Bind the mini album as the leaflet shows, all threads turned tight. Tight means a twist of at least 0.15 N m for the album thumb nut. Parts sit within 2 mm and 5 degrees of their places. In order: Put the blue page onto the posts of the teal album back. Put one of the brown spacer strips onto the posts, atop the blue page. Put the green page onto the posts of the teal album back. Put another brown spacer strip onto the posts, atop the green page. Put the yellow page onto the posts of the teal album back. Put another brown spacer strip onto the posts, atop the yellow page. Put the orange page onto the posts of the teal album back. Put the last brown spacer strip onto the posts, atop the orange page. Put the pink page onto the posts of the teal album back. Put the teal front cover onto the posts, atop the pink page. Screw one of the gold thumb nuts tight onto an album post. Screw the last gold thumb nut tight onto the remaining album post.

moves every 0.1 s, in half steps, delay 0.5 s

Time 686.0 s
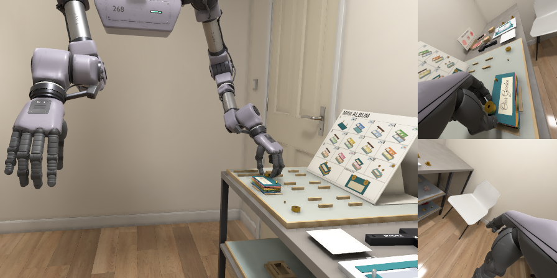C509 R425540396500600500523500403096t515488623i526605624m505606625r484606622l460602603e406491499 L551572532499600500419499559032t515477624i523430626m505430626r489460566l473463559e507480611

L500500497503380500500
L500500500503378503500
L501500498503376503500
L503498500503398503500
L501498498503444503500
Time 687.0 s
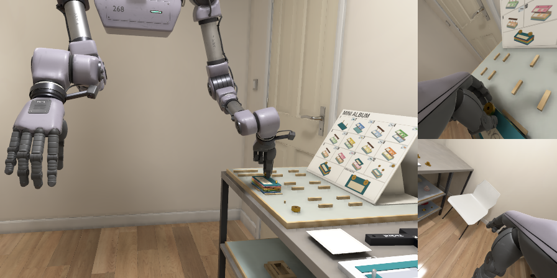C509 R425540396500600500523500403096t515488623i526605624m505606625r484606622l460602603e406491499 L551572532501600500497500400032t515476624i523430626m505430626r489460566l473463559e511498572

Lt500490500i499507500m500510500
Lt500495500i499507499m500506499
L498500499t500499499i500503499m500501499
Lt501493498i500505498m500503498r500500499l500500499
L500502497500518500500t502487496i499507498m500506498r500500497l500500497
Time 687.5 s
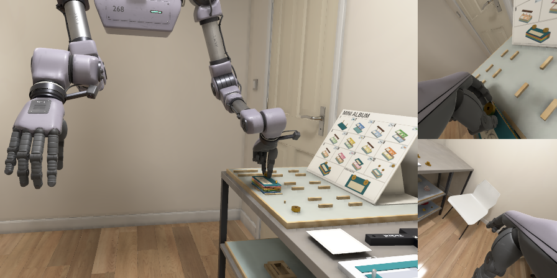C509 R425540396500600500523500403096t515488623i526605624m505606625r484606622l460602603e406491499 L551572532500600500500500400028t515475624i522432626m505432626r489460566l473463559e511497572

L500502497500564500500t501488497m500505498
L498502499500602500500m500505498r500500497l500500497
L497502500500620500500t501489497i499510497m500506497r500500497l500500498
L497502500500622500500t501487496m500507497l500500498
L497500500498624499500t501486496i499510497r500500497l500500498
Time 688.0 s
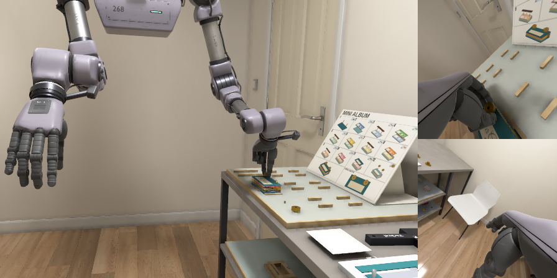C509 R425540396500600500523500403096t515488623i526605624m505606625r484606622l460602603e406491499 L551572532500600500496500400018t515470624i522437626m505437625r489460565l473463558e510498572

L497500500498622499500m500506498r500499497l500499498
L497500500498624499500l500499498
L499500502499624502500
L499502502499624502500r500499498l500499498
L499502502497620500500
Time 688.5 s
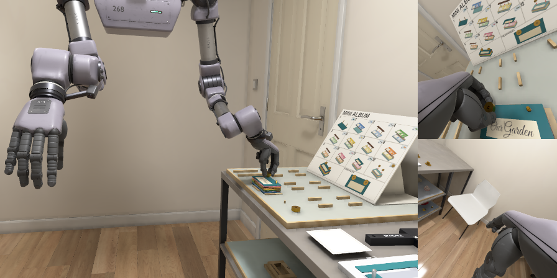C509 R425540396500600500523500403096t515488623i526605624m505606625r484606622l460602603e406491499 L551572532499600501414500449017t515469624i522437626m505438625r489460560l473463554e497495588

L499500502497612500500
L499500502499600502500r500499499l500499499
L499500502499586502500
L500500503499570502500
L500502503499562502500
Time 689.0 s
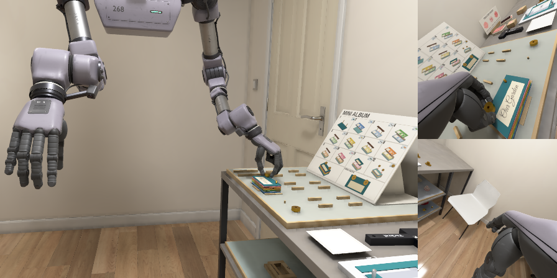C509 R425540396500600500523500403096t515488623i526605624m505606625r484606622l460602603e406491499 L551572532500600501415500553017t515469624i522437626m505438625r488458557l473461551e505482610

L502502501502560501500
L500500503502560501500
L499502502502560501500
L500502503502560501500
L499502502502562501500
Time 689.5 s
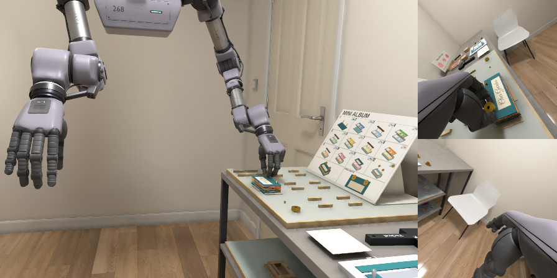C509 R425540396500600500523500403096t515488623i526605624m505606625r484606622l460602603e406491499 L551573532500600500472500596017t515469624i522437626m505438625r488457556l472460551e520473613

L499502502502572501500
L499500502502586501500
L499500502500598503500
L502502501500610503500
L502502501502618501500
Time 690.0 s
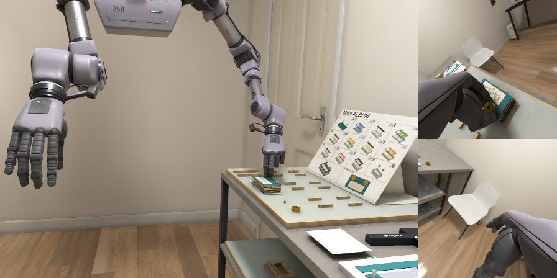C509 R425540396500600500523500403096t515488623i526605624m505606625r484606622l460602603e406491499 L551573532500600500520500598017t515469624i522437626m505439625r488457556l472460551e535466609

L500502500503622500500
L502502501503622500500
L502502501504620501500
L500500500504608501500t500486496i499510497
L500500500504566498500
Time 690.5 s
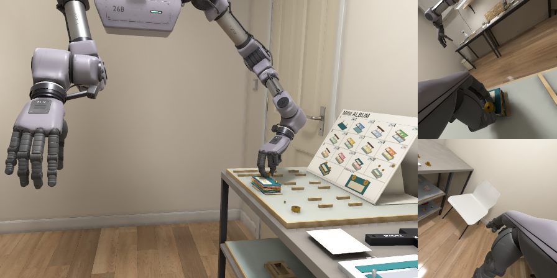C509 R425540396500600500523500403096t515488623i526605624m505606625r484606622l460602603e406491499 L551573532500600499592500540017t515469624i522437626m505439625r488457556l472460551e544471592

L499500502504524498500
hold
hold
L502502501500496500500t500491497i500506498m500503499
L502502501500488500500t500498500i500501500m500501500
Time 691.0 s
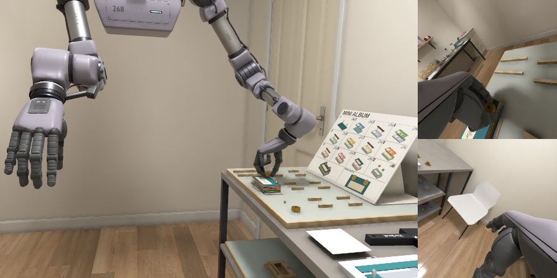C509 R425540396500600500523500403096t515488623i526605624m505606625r484606622l460602603e406491499 L551572532499600499588500453017t515469624i522437626m505439625r488457556l472460551e535485578

L500500503501448498500t500501500i500499500m500499500
L499500502501406498500
L500498503500382500500t501500500i500499500m500499500
L499498502497380500500t501500500i500499500
L500498500497378500500t500504500i500496500m500497500
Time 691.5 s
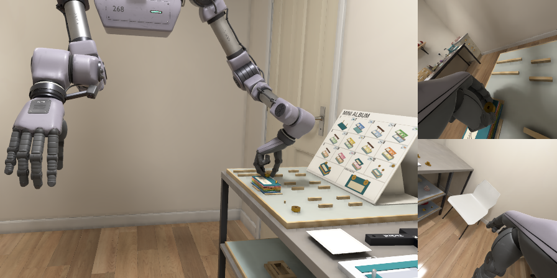C509 R425540396500600500523500403096t515488623i526605624m505606625r484606622l460602603e406491499 L551573532499600500588501453018t514470624i522437626m505438625r488457556l472460551e533486576

L499498502499380502500t500506500i501494500m500494500r500501504l500501503
L499498502500388500500t500505500r500502506l501502505
L499500502498398499500t501502500r500502508l501502506
L497500500498408499500l500501505
L497500500497424500500r500501504l500500504
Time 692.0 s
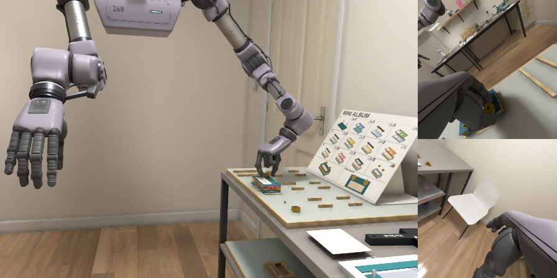C509 R425540396500600500523500403096t515488623i526605624m505606625r484606622l460602603e406491499 L551573533501600501589499545023t514473624i522435626m505436625r488457556l472460551e544471593

L498500499497434500500t500499500r500500502
L500500497498438499500i500501500
L497500497500440497500r500500501
L497500497500440497500
L498500499498440499500
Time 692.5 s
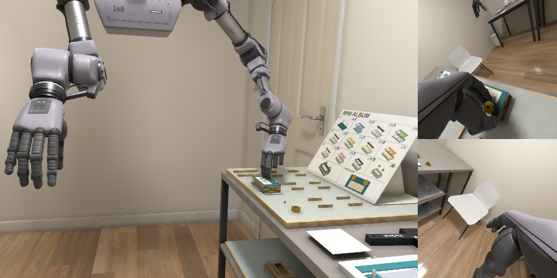C509 R425540396500600500523500403096t515488623i526605624m505606625r484606622l460602603e406491499 L551572533500600502530498595032t515477624i523430626m505430625r489460564l473462557e541464605

L498500499497440497500
L497500497498434499500
L497502497498420499500
L501500496500404497500
L500500497500394497500
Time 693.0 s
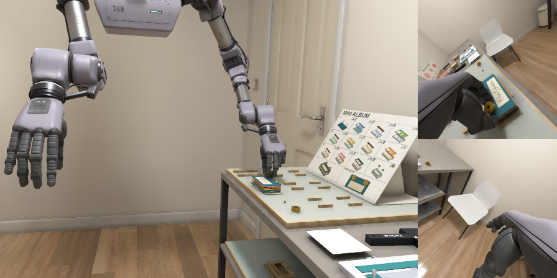C509 R425540396500600500523500403096t515488623i526605624m505606625r484606622l460602603e406491499 L551572533499600501471498596031t515476624i522430626m505430625r489460566l473462559e520473613

L501498496498384499500
L500500497500380500500
L500500497503380500500
L500500497503380500500
L500500497503378500500
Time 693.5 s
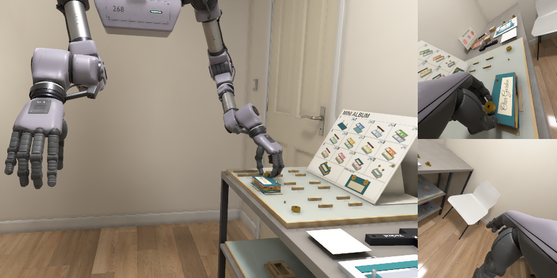C509 R425540396500600500523500403096t515488623i526605624m505606625r484606622l460602603e406491499 L550572533500600501418499557031t515476624i522430626m505430625r489460566l473462559e508479612

L500500500502376501500
L500500500502376501500
L503500500502380501500
L501500498502384501500
L501498498503424503500
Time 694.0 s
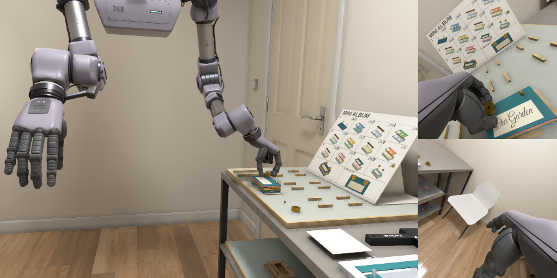C509 R425540396500600500523500403096t515488623i526605624m505606625r484606622l460602603e406491499 L551572532500600499415500447031t515476624i522430626m505430625r489460566l473462559e497495589

hold
L499502502500494503500
hold
hold
hold
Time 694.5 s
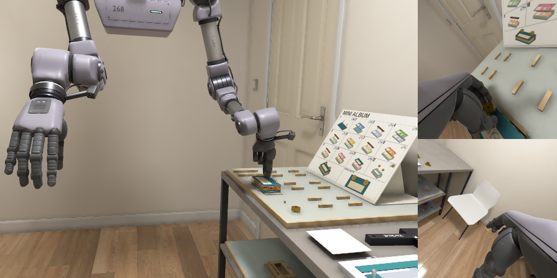C509 R425540396500600500523500403096t515488623i526605624m505606625r484606622l460602603e406491499 L551572532502600500494500400031t515476624i522430626m505430625r489460566l473462559e508498573

hold
hold
L500498497
hold
hold
hold
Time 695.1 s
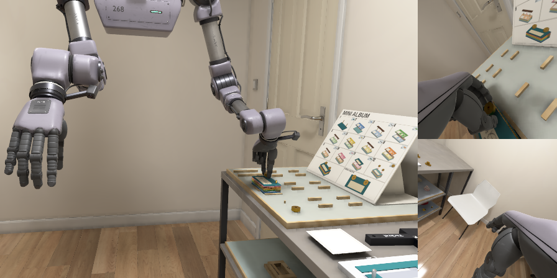C509 R425540396500600500523500403096t515488623i526605624m505606625r484606622l460602603e406491499 L551572532500600500500500400031t515476624i522430626m505430625r489460566l473462559e511497572

Lt500497500i500505500m500504500
Lt500493500i499507500m500507500
Lt500490500i499507500m500510500
Lt500495500i500502500m500506500
Lt500500499i500504499m500501499
Lt501494498i499506498m500503498r500500499
Lt501489496i499509497m500505497r500500497l500500497
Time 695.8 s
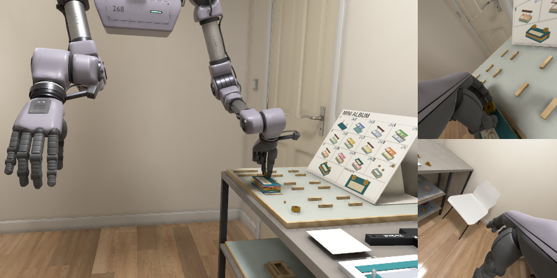C509 R425540396500600500523500403096t515488623i526605624m505606625r484606622l460602603e406491499 L551572532500600500500500400025t515473624i522434626m505434626r489460566l473462559e511497571

Lt501489497i499507498
Lm500505498r500500497
Li499507498r500500497l500500498
Ll500500498
Lr500500497l500500498
L500502497500522500500
L500502497499568502500r500499497l500499498
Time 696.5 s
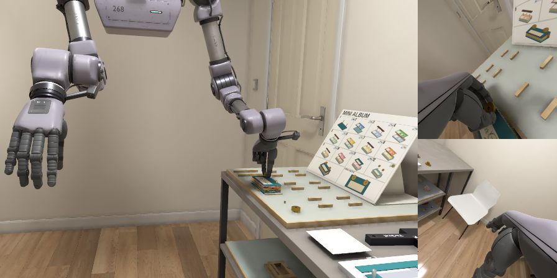C509 R425540396500600500523500403096t515488623i526605624m505606625r484606622l460602603e406491499 L551572532500600500500500400017t515470624i522437626m505438625r489460563l473462557e511497571

L498502499499606502500t501489497i499508498l500499498
L497502500500620500500t501488497i499509498m500506498r500499498l500499498
L498502499498624499500t501486496i499510497m500507497r500499498l500499498
L497502500498624499500
L497502500498624499500r500499499l500499499
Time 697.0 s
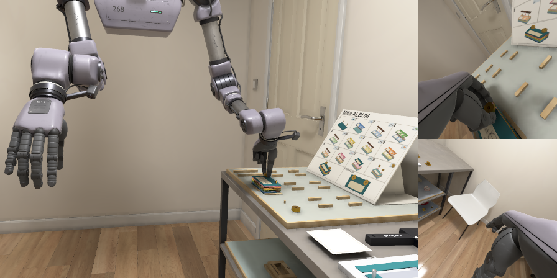C509 R425540396500600500523500403096t515488623i526605624m505606625r484606622l460602603e406491499 L551572532500600500489500401017t515469624i522437626m505438625r489460559l473462554e507498573

L497502500498622499500r500499500
L497500500497626500500
L497500500499626502500
L497502500499616502500
L499502502497606500500
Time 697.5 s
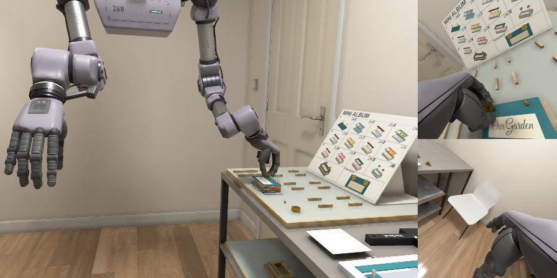C509 R425540396500600500523500403096t515488623i526605624m505606625r484606622l460602603e406491499 L551572532500600500408500461017t515469624i522437626m505438625r488458556l472461551e496493594

L499502502497598500500
L499500502499582502500
L500500503499566502500
L502502501500560500500
L502502501500558500500
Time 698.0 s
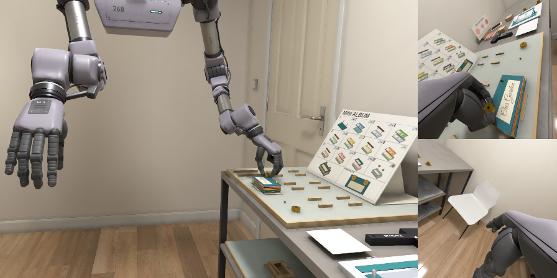C509 R425540396500600500523500403096t515488623i526605624m505606625r484606622l460602603e406491499 L550573532500600501422499563016t514469624i522438625m505438625r488457556l472460551e509479611

L499502502500558500500
L499502502502558501500
L500502503503560500500
L499502502502562501500
L499502502502570501500
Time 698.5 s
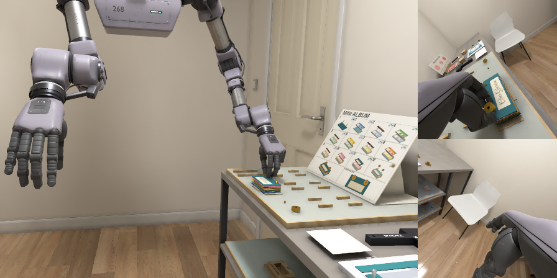C509 R425540396500600500523500403096t515488623i526605624m505606625r484606622l460602603e406491499 L551573532500600500477500597017t515469624i522438625m505438624r488457556l472460551e523472612

L502500501502582501500
L500500500502596501500
L500502500502606501500
L500502500502618501500
L500502500502622501500
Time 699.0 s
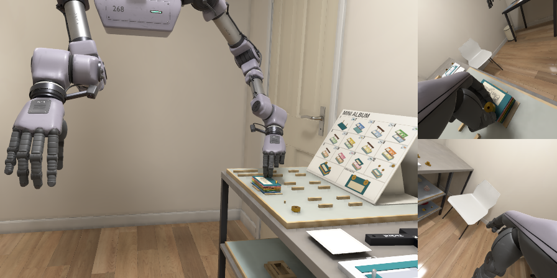C509 R425540396500600500523500403096t515488623i526605624m505606625r484606622l460602603e406491499 L551573532500600500530500596016t515469624i522438625m505438625r488457556l472460551e540465605

L501502498502624501500m500505498
L501502498503622500500
L501502498503614500500
L500500497506572499500
L500500497504530498500
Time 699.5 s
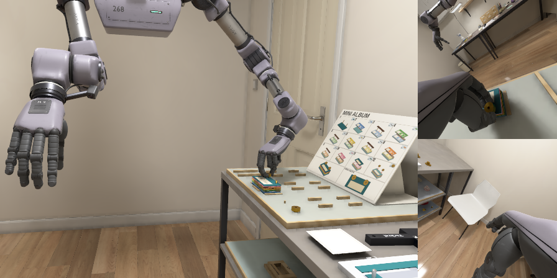C509 R425540396500600500523500403096t515488623i526605624m505606625r484606622l460602603e406491499 L551573532501600499590500544017t515469624i522438625m505439624r488457556l472460551e544471593

hold
hold
L501500498503496500500t500489497i499507498m500504499
L501500498503488500500t500496499i500503499m500501499
L500500500501448498500t500501500i500499500m500499500
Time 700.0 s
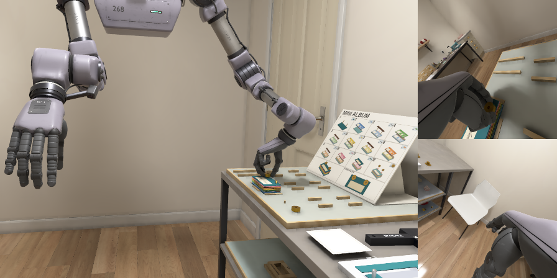C509 R425540396500600500523500403096t515488623i526605624m505606625r484606622l460602603e406491499 L551573532499600499587501451017t516469624i522437626m505438625r488457556l472460551e533487576

L500500500501406498500
L500498503500384500500t500501500m500499500
L500498503499378502500t500501500i500500499m500499500
L499498504499378502500t501503500i500497500m500497500
L499498502500380500500t501505500i501493500m500494500r500501503l500501502
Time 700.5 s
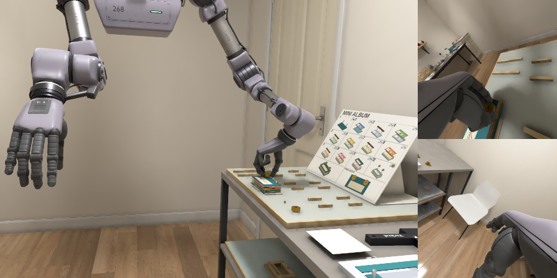C509 R425540396500600500523500403096t515488623i526605624m505606625r484606622l460602603e406491499 L551573532499600500588501452017t515469624i522436626m505437625r488457556l472460551e533487575

L499498502500390500500t500504500r500501505l501502505
L497500503500402500500i500498500r500501505l501502506
L497502503498410499500r500501505l500501505
L497502500498426499500r500501505l500500504
L498500499498436499500r500501504
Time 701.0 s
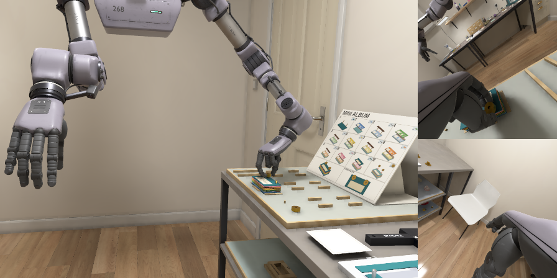C509 R425540396500600500523500403096t515488623i526605624m505606625r484606622l460602603e406491499 L551572532500600500589500545022t515472624i522434625m505435625r488457556l472460551e544471592

L498500499498438499500
L497500500498440499500
L497500500498440499500
L498500499500442497500
L496502499500440497500
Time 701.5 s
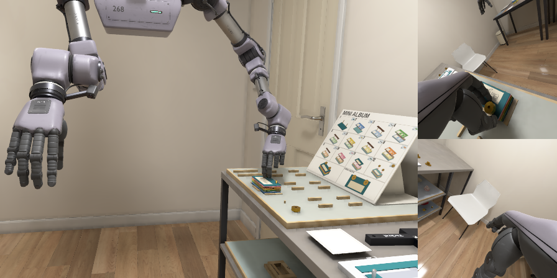C509 R425540396500600500523500403096t515488623i526605624m505606625r484606622l460602603e406491499 L551572532499600501519499598031t515476624i523430626m505430625r489460564l473462558e535466609

L496502499500434497500
L498502499501422498500
L500502497500408500500
L500500497498396499500
L501500498501386498500
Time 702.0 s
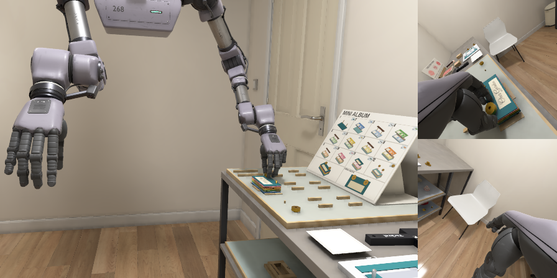C509 R425540396500600500523500403096t515488623i526605624m505606625r484606622l460602603e406491499 L551572532499600500466499594031t515476624i523430626m505430625r489460566l473462559e517474613

L501500498501382498500
L500500497501380498500
L498502499502380501500
L500502497502376501500
L501500498502378501500
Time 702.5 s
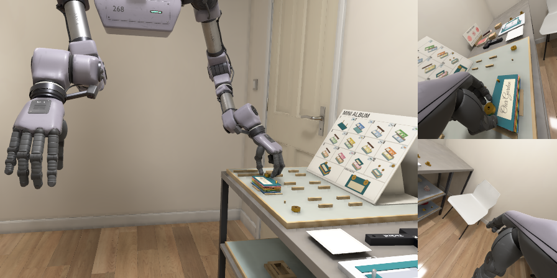C509 R425540396500600500523500403096t515488623i526605624m505606625r484606622l460602603e406491499 L550572532499600500409500541031t515476624i523430626m505430625r489460566l473462559e501485607

L500500500503378503500
L500500500503378503500
L501500498503380503500
L500498500503418503500
hold
